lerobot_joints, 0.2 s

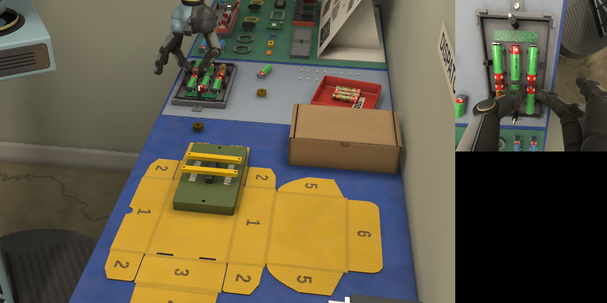R joints 39 52 54 128 -73 42 -77, 554 49 866, 0 -1 -100, -83 55 -1, 12, tips 0 -19 175, 30 95 176, 0 16 177, -30 95 176. Torso joints 552. Base. Camera 18 -1348 1610, 34 75 -57, 91 -41 0
{"j1.pos": 38.6, "j2.pos": 51.8, "j3.pos": 53.5, "j4.pos": 128.3, "j5.pos": -73.5, "j6.pos": 41.7, "j7.pos": -77.2, "grip.pos": 8, "thumb_x.pos": 0.0, "thumb_y.pos": -19.2, "thumb_z.pos": 175.4, "index_x.pos": 30.3, "index_y.pos": 94.5, "index_z.pos": 175.8, "middle_x.pos": 0.0, "middle_y.pos": 16.2, "middle_z.pos": 177.4, "ring_x.pos": -30.3, "ring_y.pos": 94.7, "ring_z.pos": 176.1, "t1.pos": 552.3, "forward.pos": 0.0, "left.pos": 0.0, "turn_left.pos": 0.0}

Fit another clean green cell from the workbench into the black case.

{"j1.pos": 38.7, "j2.pos": 51.8, "j3.pos": 53.6, "j4.pos": 128.3, "j5.pos": -73.3, "j6.pos": 41.8, "j7.pos": -77.3, "grip.pos": 9, "thumb_x.pos": 0.0, "thumb_y.pos": -19.6, "thumb_z.pos": 174.9, "index_x.pos": 30.3, "index_y.pos": 94.6, "index_z.pos": 175.7, "middle_x.pos": 0.0, "middle_y.pos": 16.6, "middle_z.pos": 176.9, "ring_x.pos": -30.3, "ring_y.pos": 94.6, "ring_z.pos": 176.1, "t1.pos": 552.3, "forward.pos": 0.0, "left.pos": 0.0, "turn_left.pos": 0.0}
